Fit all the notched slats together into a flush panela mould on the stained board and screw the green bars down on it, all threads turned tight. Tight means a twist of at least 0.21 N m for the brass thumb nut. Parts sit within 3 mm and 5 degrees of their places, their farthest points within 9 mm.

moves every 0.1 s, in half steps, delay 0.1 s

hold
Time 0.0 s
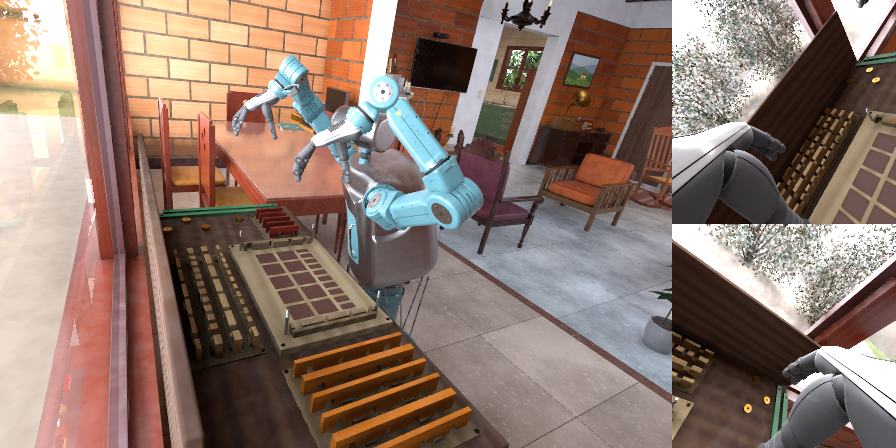C523 R445558542500600500401500484096t515488623i524605624m506606625e480541612 L502560457500600500599500516096t515512623i524395624m506394625e575561442

hold
Li501500500
Li502500500m501500500
Lm502500500
Li502500500
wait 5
Ri501500500
Ri502500500m501500500
Rm502500500
Rm502500500
hold
Ri501500500
hold
Ri500498501 Li500502501
R489498506t500505501i500491501m500494500 Lt500495501i500509501m500506500
R474498512t500511501i500486501m500488500 Lt500489501i500514501m500512500
R449498523500500503500t500511501i500488500m500488500 Lt500489501i500512500m500512500
R429498532t500513500i500490500m500488500 Lt500487500i500510499m500512500
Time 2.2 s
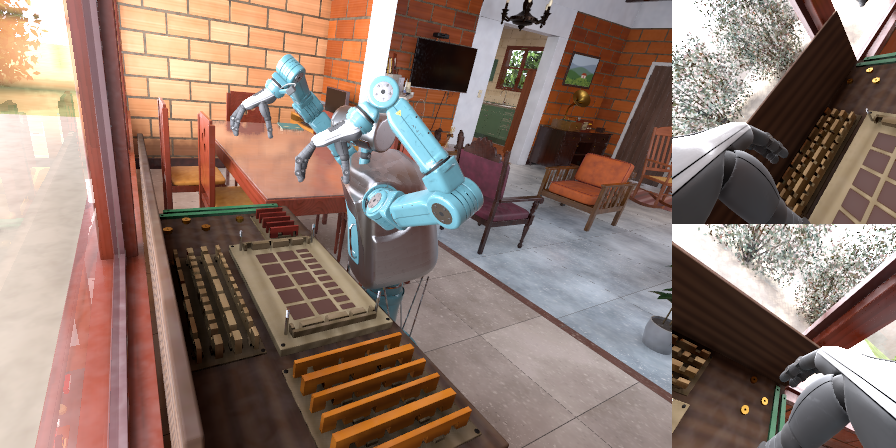C523 R441558544500600500401500484085t515496624i524594626m506598625e479541613 L502560457500600500599500516085t515504624i524406626m506402625e575561442

R416506538500500503500t500512500i500489500m500488500 Lt500488500i500511500m500512500
R410518540498500504500t500512500i500489500m500488500 Lt500488500i500512500m500512500
R419542538499500506500t500512500i500489500m500488500 Lt500488500i500513500m500512500
R434566532t500511500i500488500m500488500e470534540 Lt500489500i500512500m501512500
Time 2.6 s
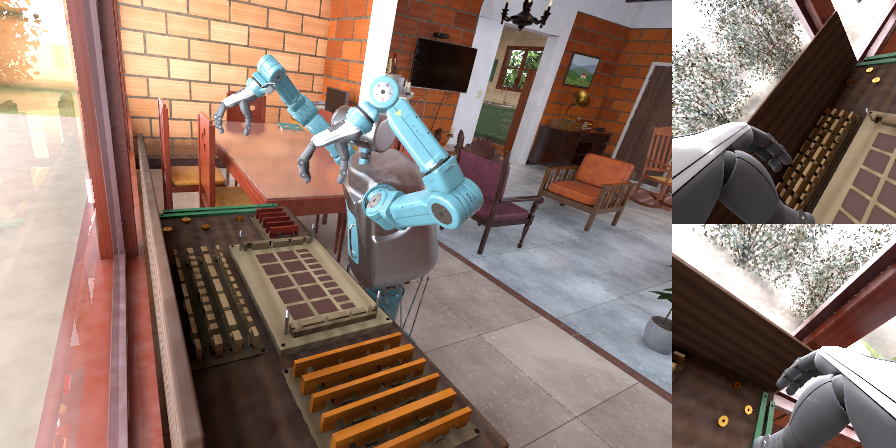C523 R423560552498600499401497484057t515510624i524581626m506583625e474545616 L502560457500600500599500516057t515490624i524420625m506417625e575561442

R454582522t500510500i500488500m500488500e473534540 Lt500490500i500512500m501512500
R472588513t500509500i500487500m500488500 Lt500490500i500512500m500512500
R486578505t500510500i500494500m500489500 Lt500490500i500505500m500511500
R494556502t500510500i500495500m500495500 Lt500490500i500504500m500505500
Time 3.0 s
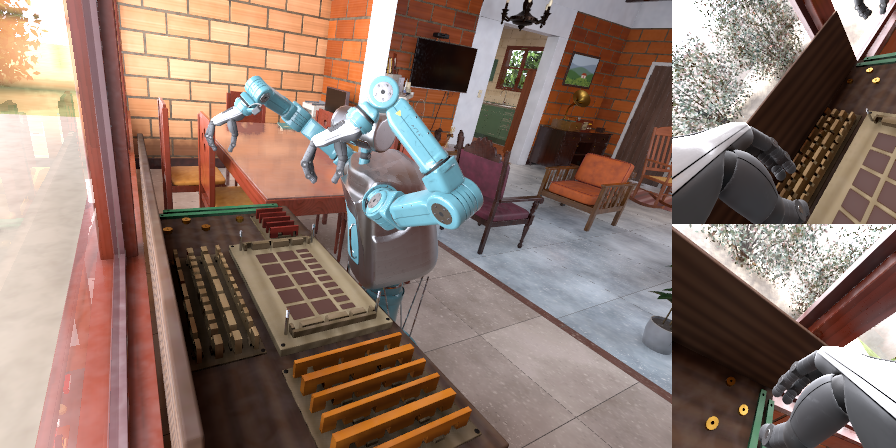C523 R414578556496600500401496484031t515522624i524566626m506569626e468553624 L502560457500600500599500516030t515478625i524435626m507431626e575561442

R498532501t500500499 Lt500500499i500502500
Rt501508498i499493498m500495498 Lt501492498i499507499m500505498
Rt500502500i500499500m500498500 Lt500498500i500501500m500502500
Rt500505499i500497499m500497499 Lt500495499i500502499m500503499
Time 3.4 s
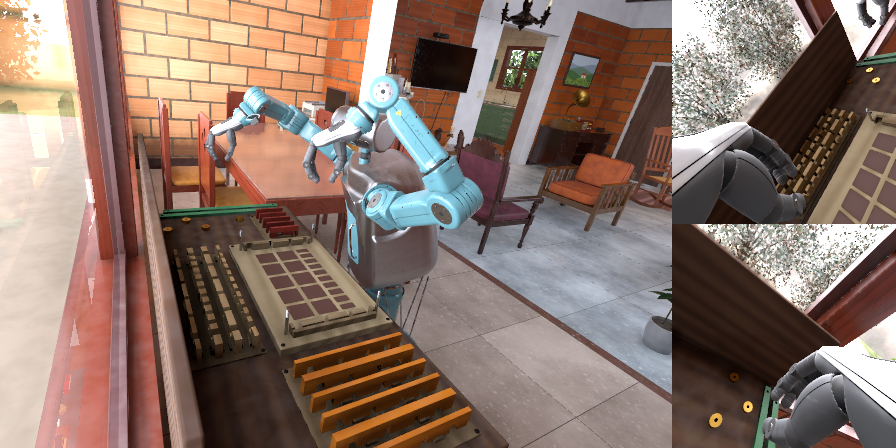C523 R414584557496600499401496484021t515527624i523562625m506564625e466557627 L502560457500600500599500516021t515472624i524438625m507436625e575561442

Rt501512497i499495498m500495498 Lt499503501i500497500m500499501
Rt500500501i500502500m500501500 Lt499500500i500499500m500501500
Rt500502500i500501500m500499500 L499504496503498500500t500493499i499503500m500504499
Rt499494502i501505502m500503502 L498510487506496501500t501485496i499507498m499507497
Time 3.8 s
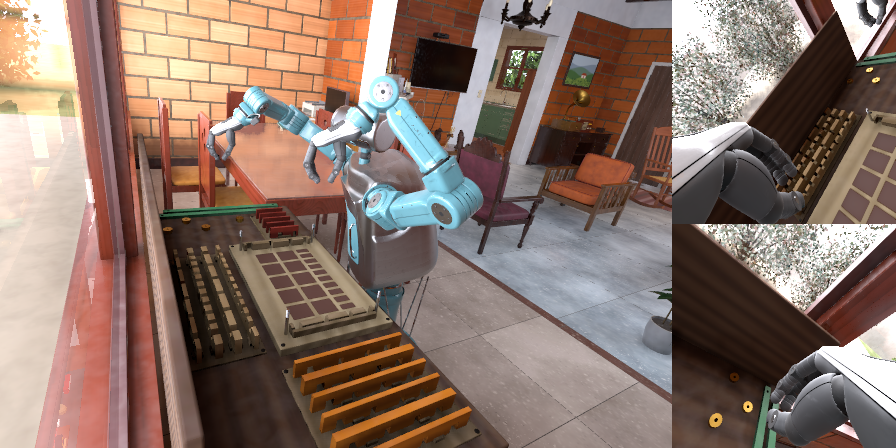C523 R414584557496600499401496484010t516535623i523560624m506561624e466557627 L502560457500600500599500516017t515470624i524438625m507438625e575561442

L496516478510494503500t500501501i500499501m500498501e502524489
L495522474514492505500i501496501e502532486
L491528472516492505500m500495502e497540482
L483536468516492505500e489548478
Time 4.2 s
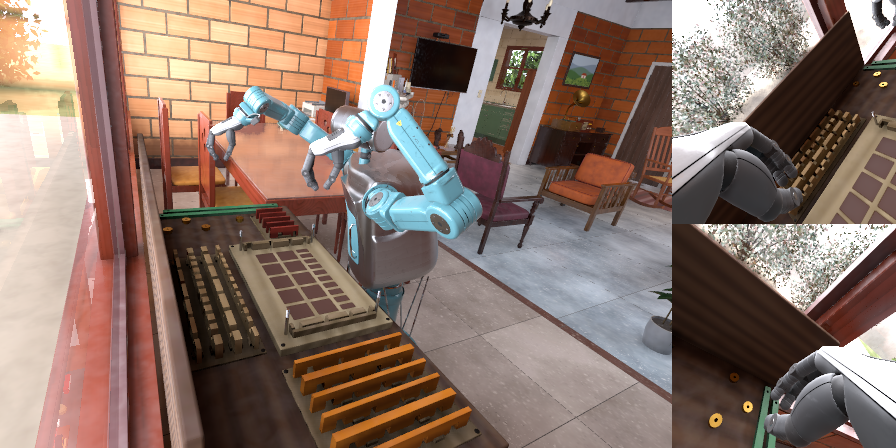C523 R414583557496600499401496484016t515531624i524563626m506562625e466557627 L501564453497600508598501521014t515467624i524439625m506438625e575566439

L476542468518492504500t500501500e483552478
L468546474520492503500
L458550484521494502500
L448552494520496500500e453556477
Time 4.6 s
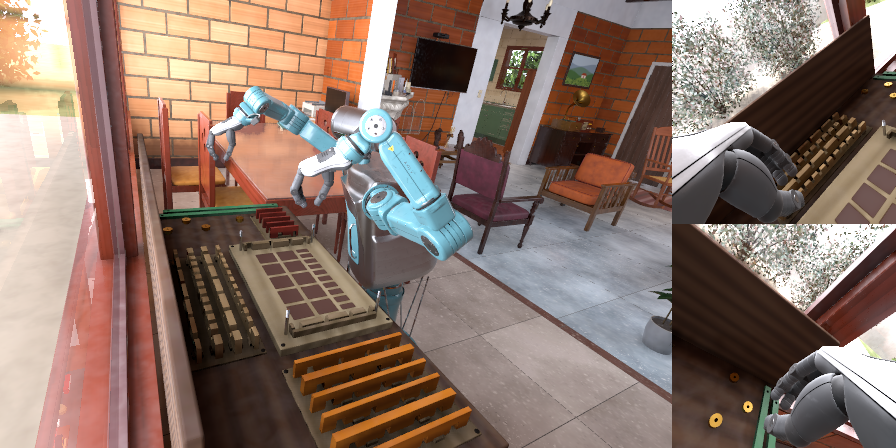C523 R414583556496600499401496484017t515531624i524563626m506562625e466557627 L495573447494597522596500526017t515469624i524438626m506437625e572577435

L439550505517500500500e445552479
L428546521512504499500
L422538536508506497500e420534487
R500500500 L420532547503506498500e414526492
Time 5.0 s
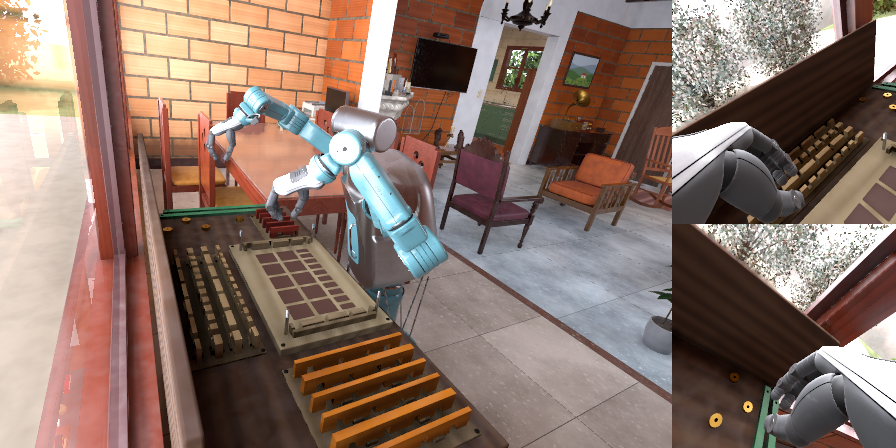C523 R414584556496600499401496484017t515531624i524563626m506562625e466557627 L481584450495594533597496525017t515469624i524438626m506437625e560588430

Re502500499 L423522557499508498500e421504501
R500504500500500500500 L424514566492508499500e424488504
L428506568487508500500e421476511
L440500570484508499500e425468516
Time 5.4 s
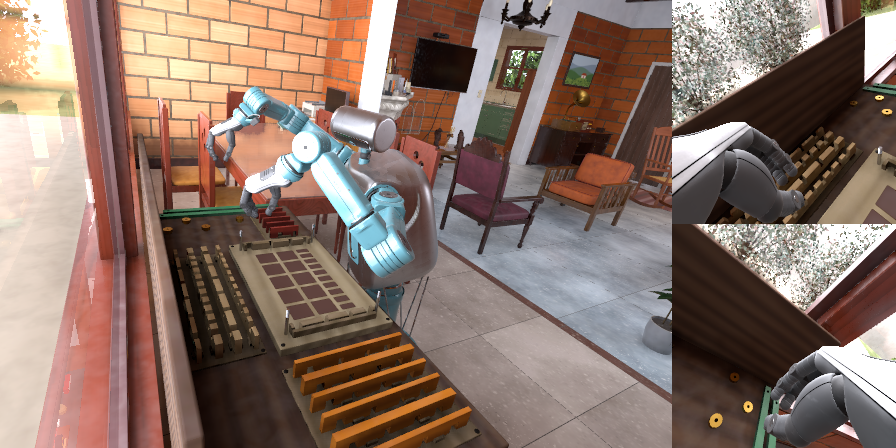C523 R414584556496600499401496484017t515531624i524563626m506562625e466556627 L465588462498595531598495520017t515469624i524437626m506437625e542590430

L444496566480506500500e434462519
L452494560478504501500e445456520
L462492553478502504500e457454522
Re501498502 L469492545479502505500e465456523
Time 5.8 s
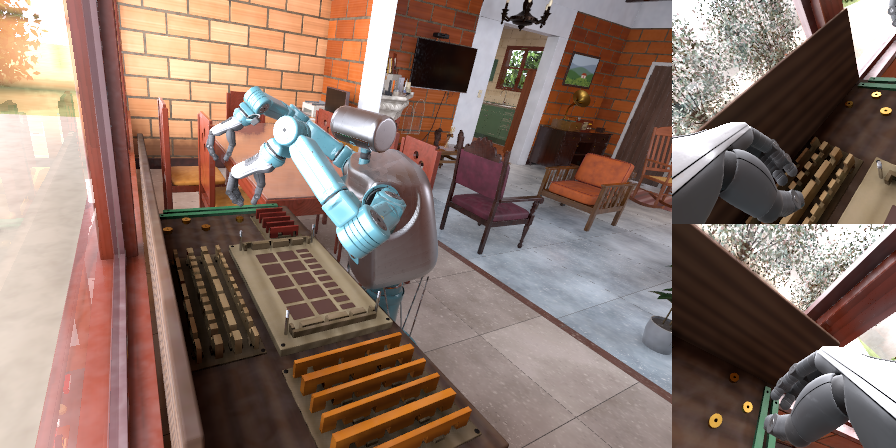C523 R414584556496600499401496484017t515531624i524563626m506562625e466556627 L454587476500599517599498516017t515469624i524437626m506437625e527582435

L475490536481502504500e474458522
L480492527482500503500e475466521
L485492521485498504500e483470518
L491494514490500503500e491478512
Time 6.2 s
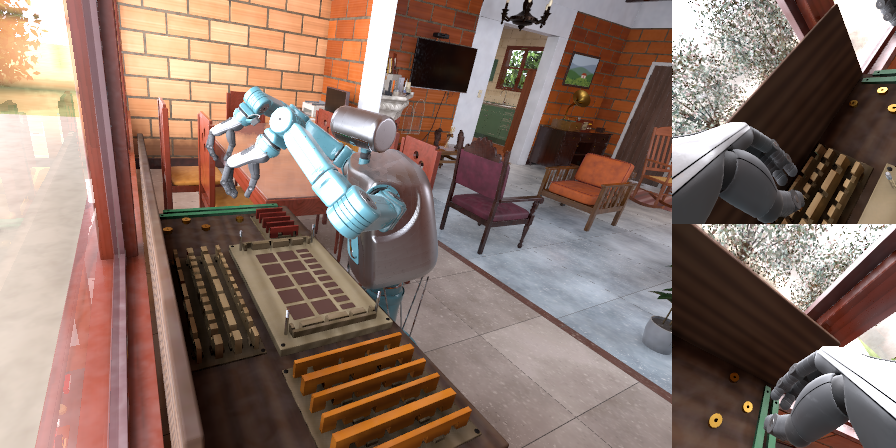C523 R414584556496600499401496484017t515531624i524563626m506562625e466556627 L448585482497600503599502516017t515469624i524437626m506437625e521573439

hold
L498500501498500501500
hold
hold
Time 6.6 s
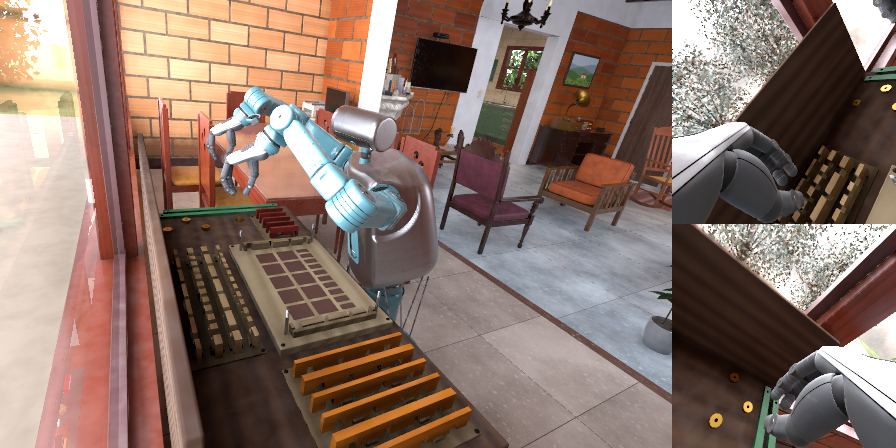C523 R414584556496600499401496484017t515531624i524563626m506562625e466556627 L447585483496600499599504516017t515469624i524437626m506437625e519570441

hold
R500492500e495508496 L501494502
R503478500e491514494 L503482500e488506504
R506464501500500503500e492508489 L506464501e482502506
R504450499e497498482 L504450499e483490510
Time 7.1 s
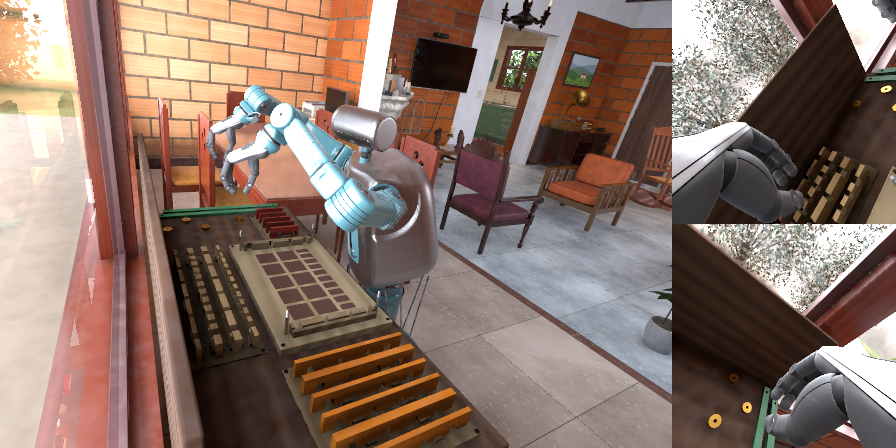C523 R414581557496600499401496484017t515531624i524563626m506562625e465558626 L448583484495600499599505516017t515469624i524437626m506437625e518570441

R503446500e501492477 L503444500e484482515
R500460500e504492482 L500460500500500500500e488484514
R499466498e505488484 L497466500e492482513
R499460498e510482483 L499460498e495478514
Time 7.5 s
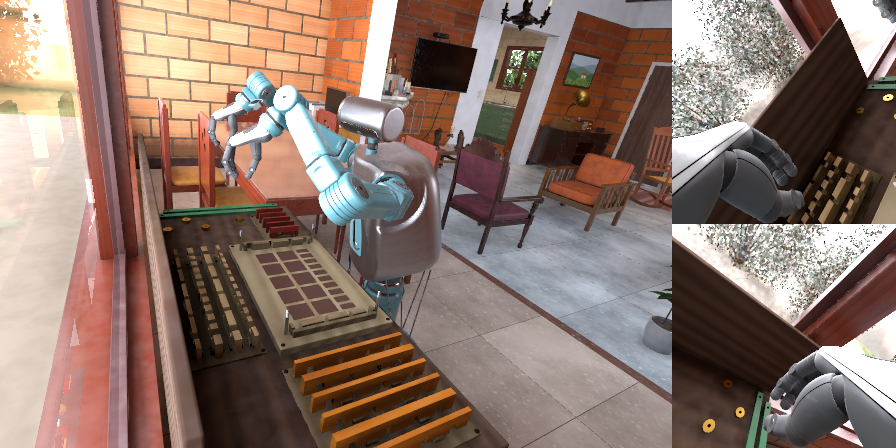C523 R415571557495600499401495484017t515531624i524563626m506562625e466556622 L448572484495600499599505516017t515469624i524437626m506437625e515567444

R500456500e512480479 L500456500e492476516
R497462500e511484477 L496462501e492478516
R494476499502500499500e509490478 L494474499e494484515
R494492499e504506482 L494488499e490502513
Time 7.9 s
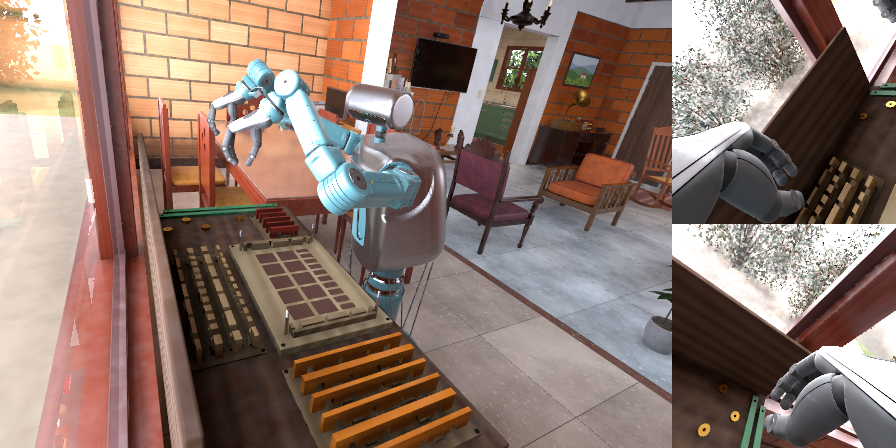C523 R415562557495600499401495484017t515531624i524563626m506562625e468552618 L448563484495600499599505516017t515469624i524437626m506437625e513562447

R497500500499500498500e500512487 L497500500e489510508
hold
R500498500500500500500
L503496500500500500500
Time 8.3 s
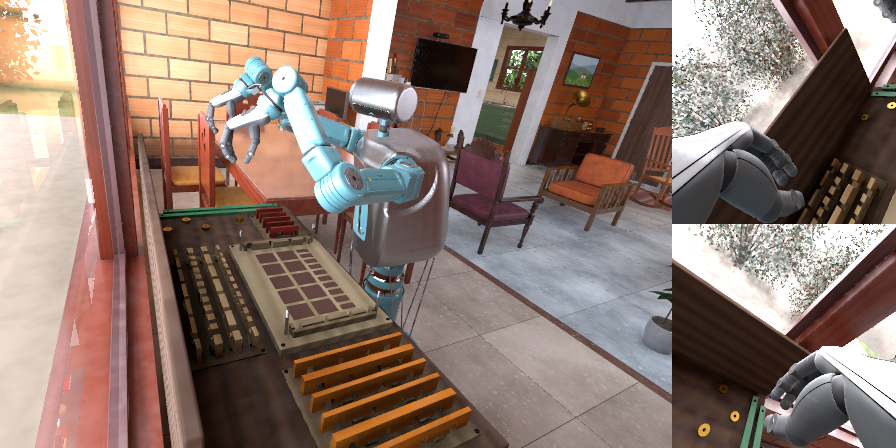C523 R414561557496600499401496484017t515531624i524563626m506562625e468554615 L447563483496600499599504516017t515469624i524437626m506437625e512563449

R502498499 L501498502
R492510503 L490508507
R484526509e495508521 L476520515e498494504
R471550519500500503500e492520533 L456536525e487500510
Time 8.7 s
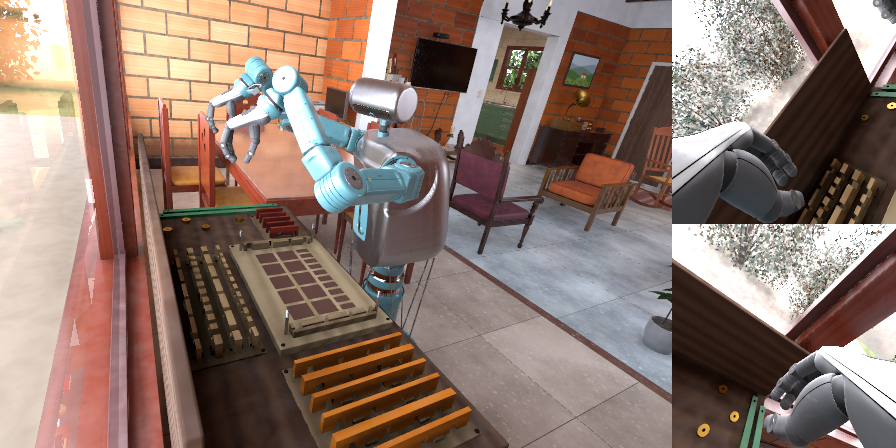C523 R414562557496600499401496484017t515531624i524563626m506562625e468554615 L447563484496600499599504516017t515469624i524437626m506437625e512563449

R462568526 L441550534500500503500e474512522
R454584529500500503500 L429564542
R453590530 L426568545
R457594529500500503500 L426570545500500503500
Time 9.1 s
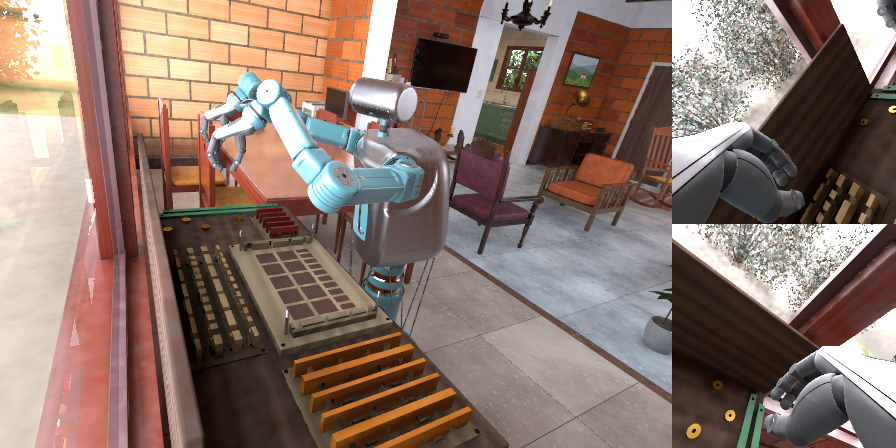C523 R406575562494600499401494484017t515531624i524563626m506562625e466561622 L435573491495600499599505516017t515469624i524437626m506437625e507565453

R459596528 L427572542
R462598526500500503500 L429574542
R465600521500500503500 L433578540500500503500
R471602519500500503500 L436584538501500504500
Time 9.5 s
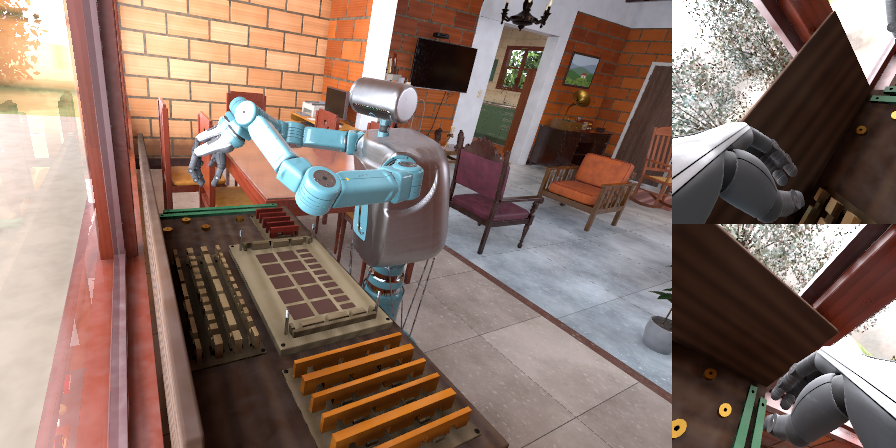C523 R397596567493600499402493484017t515531624i524563626m506562625e465574628 L419588500494600499599506516017t515469624i524437626m506437625e498572463

R476602515 L441588534
R481600511 L447592532
R487598510500500503500 L453596527500500503500
R494580505 L464598522
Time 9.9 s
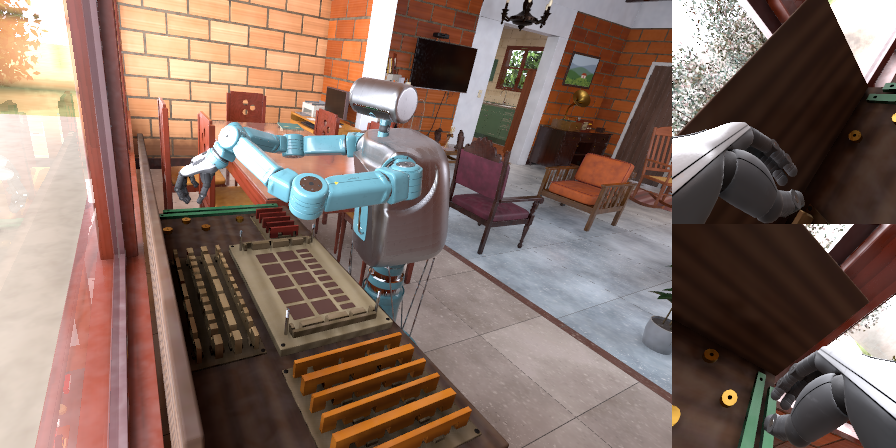C523 R392618571492600499402492484017t515531624i524563626m506562625e467585630 L407607508493600499599507516017t515469624i524437626m506437625e493580473

R497556502 L475598513
R500528500500500500500 L486582508
L494560502
R500500500 L498532501
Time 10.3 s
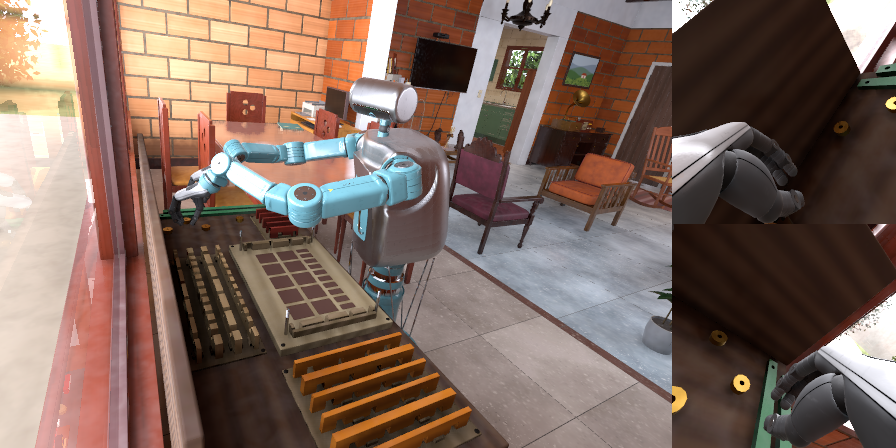C523 R391631572491600499402491484017t515531624i524563626m506562625e468592630 L401627511492600499598508516017t515469624i524437626m506437625e492589479

R500500500
L500502500
hold
hold
B499505506
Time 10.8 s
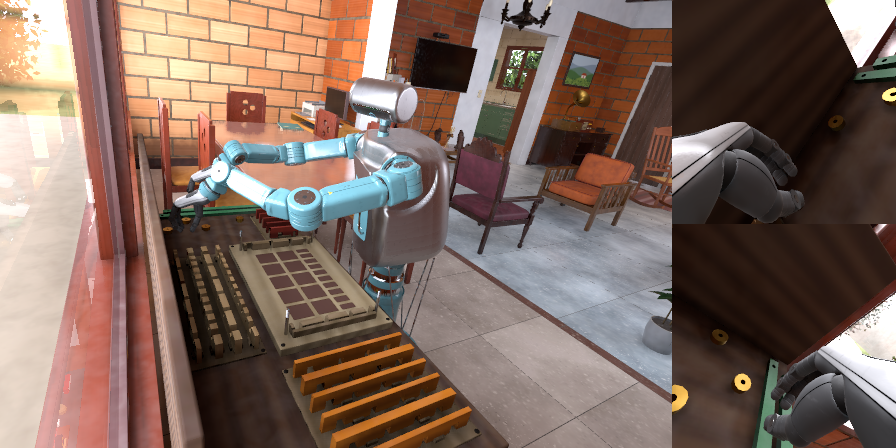C523 R391631572491600499402491484017t515531624i524563626m506562625e468592630 L401631511492600499598508516017t515469624i524437626m506437625e492591480

B498517519
B496532535
B494544548
B493553557
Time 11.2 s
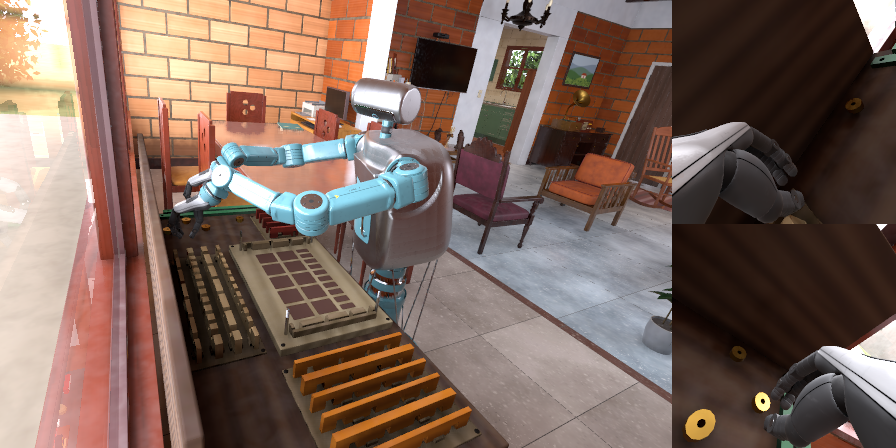C523 R393631555491600498403491479017t515531624i524563626m506562625e467592617 L406631496492600498597508521017t515469624i524437626m506437625e499591469

B492556561
B491555560
B492549554
B494538544
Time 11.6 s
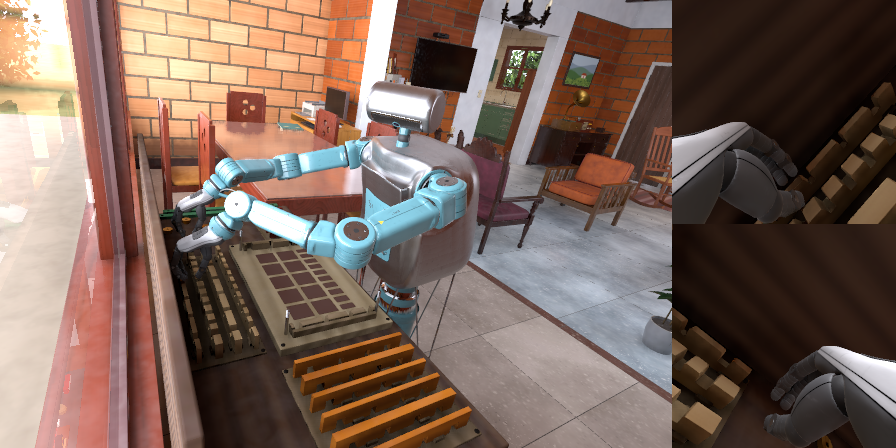C523 R407631499491600497408491461017t515531624i524563626m506562625e469592574 L430631442493600497592508538017t515469624i524437626m506437625e527591434

B497525529
B499510512
hold
hold
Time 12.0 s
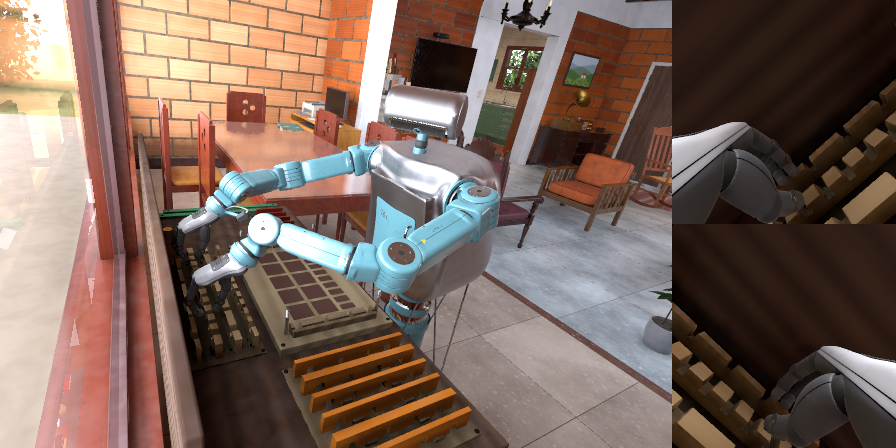C523 R419631471491600497412491453017t515531624i524563626m506562625e473592552 L447631417493600497588508547017t515469624i524437626m506437625e544591418

hold
hold
hold
hold
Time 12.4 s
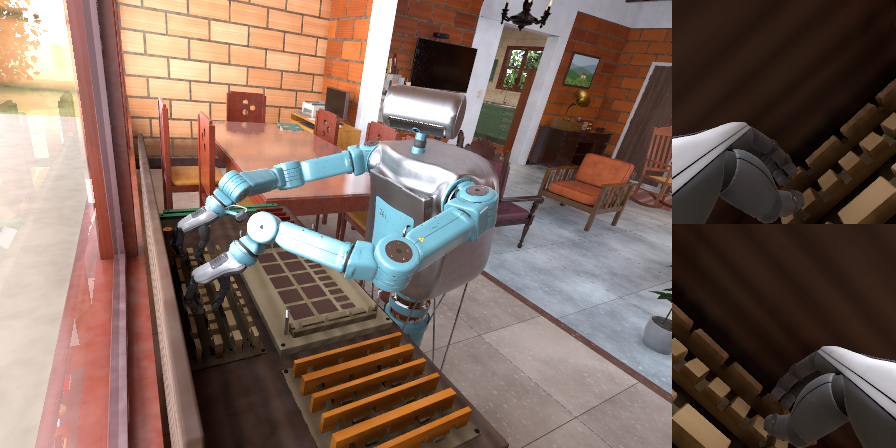C523 R418631473491600496412491453017t515531624i524563626m506562625e472592553 L446631419493600496588508547017t515469624i524437626m506437625e543591419

R485510494 L485510494
R470520487 L472520486
R464530485 L464530485
R468536487499502498500t500503500i500496500m500497500 L468536484498500501500t500497500i500503500m500503500
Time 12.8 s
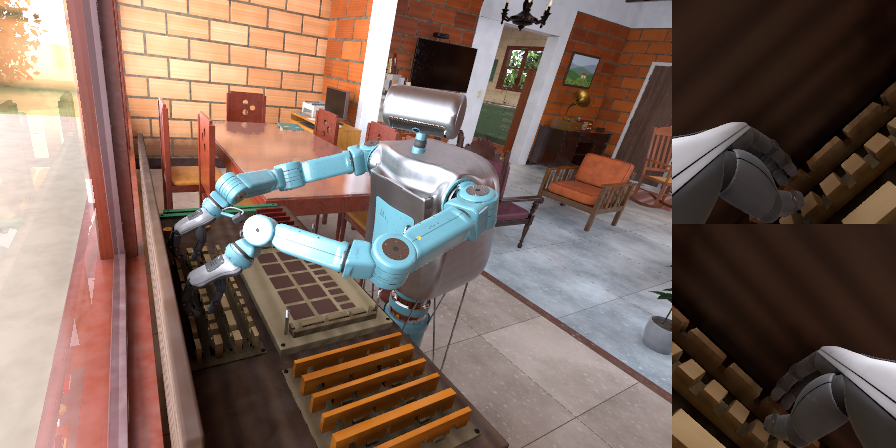C523 R415633471492600496412491453017t515531624i524563626m506562625e473591550 L444633417493600497588508547017t515469624i524437626m506437625e541591421

R481536491t500505500i500494500m500495500 L480536490t500495500i500506500m500505500
R493532498t500505500i500494500m500495500 L492532496t500495500m500505500
R498520501t500505500i500493500m500494500 L499520498t500495500i500506500m500505500
Rt500499500i500493500m500494500 Lt500499500m500505500
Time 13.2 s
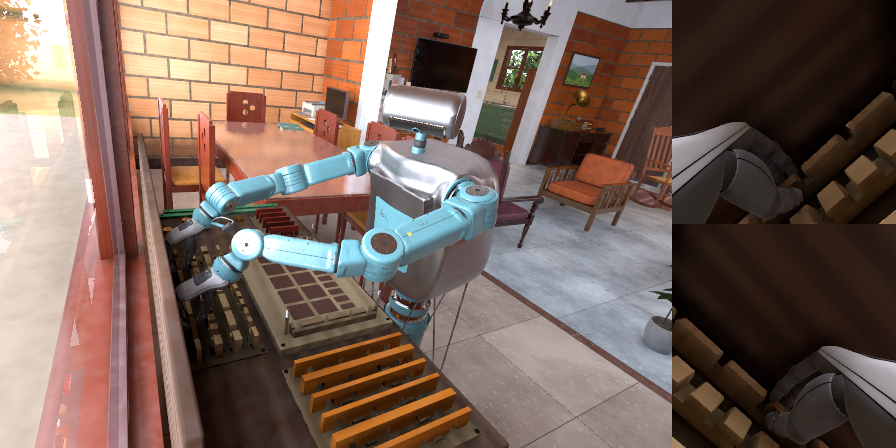C523 R410639469493600496412492454010t515534624i524559626m506559626e476592544 L439639415493600496588508547010t515466624i524441626m506441626e537592428

Rt500503499i499497499m500498499 Lt500498499i499502499m500501499
Rt501509497i499496498m500498498 Lt501492497i499504498m500502498
Rt501516495i498496497m500497497 Lt501486495i499505497m500503497
R500498500i499494497m500496497 L500498500t501486495i499506497m500505497
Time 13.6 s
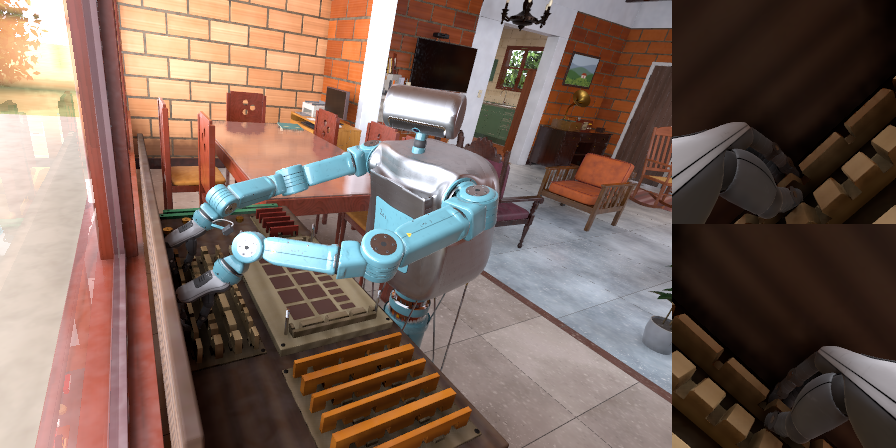C523 R410641469493600496412491454007t515534624i524556626m506556626e476593544 L439641415493600496588509547007t515465624i524444626m506443625e537592428

R500480500i498492497m500494497 L500480500t501487496i498507498
R500460500 L500460500t501488496i498507498
R504440502 L502440503
R509430506 L509428506
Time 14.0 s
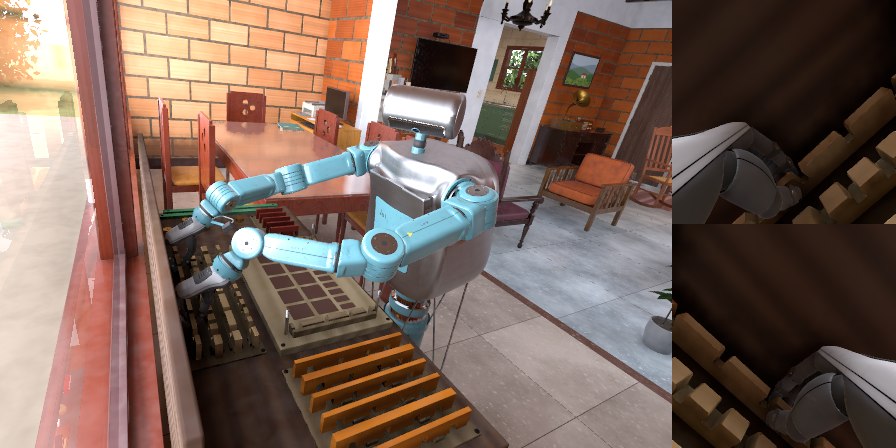C523 R410637469492600496412491454005t515536624i524556626m507557625e475591544 L439637415493600496588509547005t515464624i524443626m507443625e537591427

R528420514 L528420514
R550420527e476480555 L550424527e536482448
R570434538 L570434538
R582450544503498500500 L582450544502500499500
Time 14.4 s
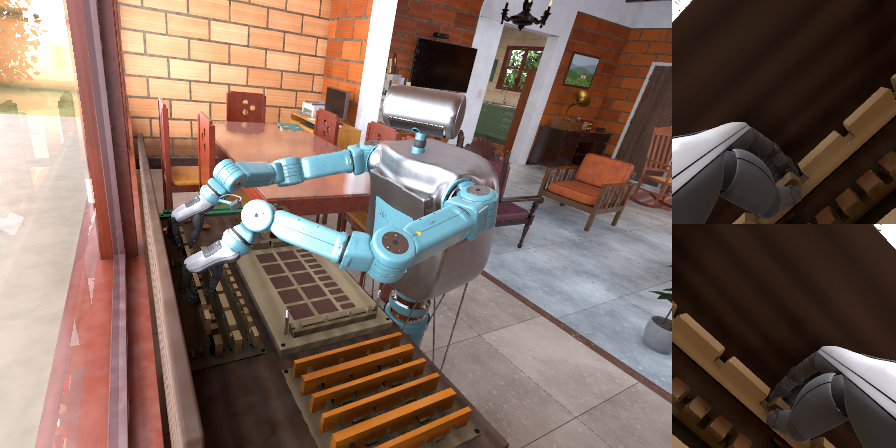C523 R416621472492600495412491454005t515536624i524556626m507557625e471587552 L445622418492600496588509547005t515464624i524443626m507443625e542587419

R590464548 L590466548
R591472549 L591476549
R593484551e495504551 L594484553502500499500e544506465
R595492551503500498500 L595494551e542506469
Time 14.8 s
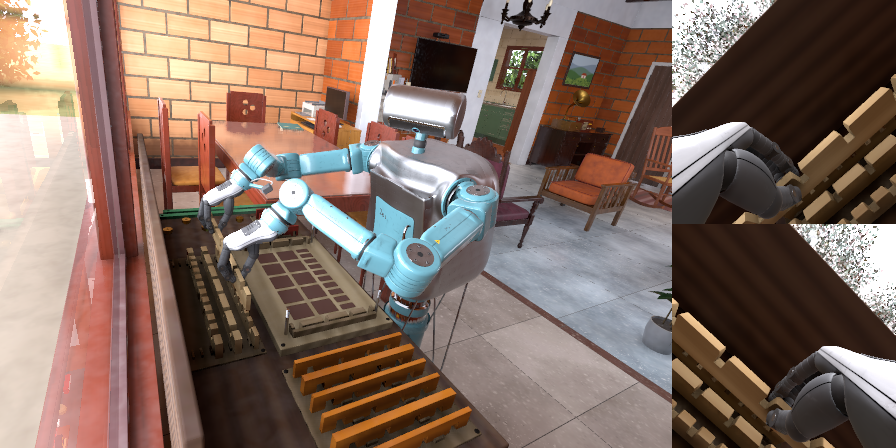C523 R434612482491600496412490453005t515536624i524556626m507556625e469588565 L463613428492600496588509547005t515464624i524443626m507443625e552588409

R595500551 L595502551503500498500e539510476
R595508551 L595508551
R594518550 L594518550
R590526548 L590530548
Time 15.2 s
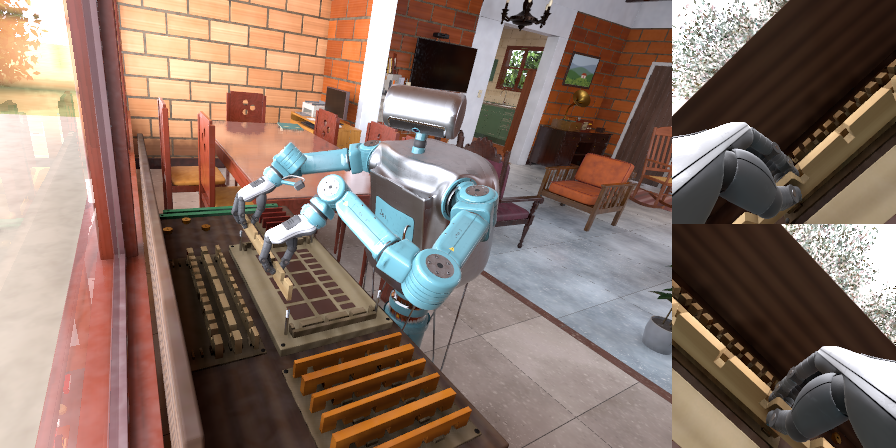C523 R452611492491600497412491453005t515536624i524556626m507556625e469590575 L481612437491600497588509547005t515464624i524443626m507443625e560590404

R579540543503502498500 L579544543
R567552537 L567552537503500498500
R544550522 L544550522
R520540510 L520540510e516514498
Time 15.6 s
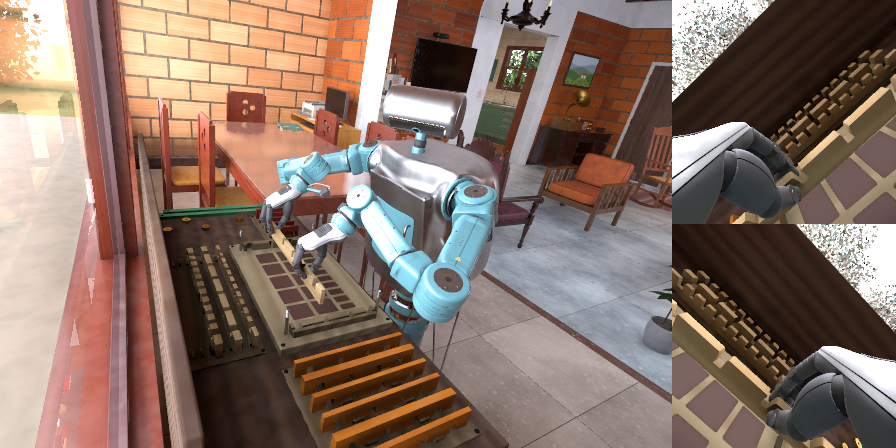C523 R471619502491600498412491454005t515536624i524556626m507556625e472596579 L500621448491600498588509547005t515464624i524443626m507443625e566596403

R505524504 L505524504
hold
hold
hold
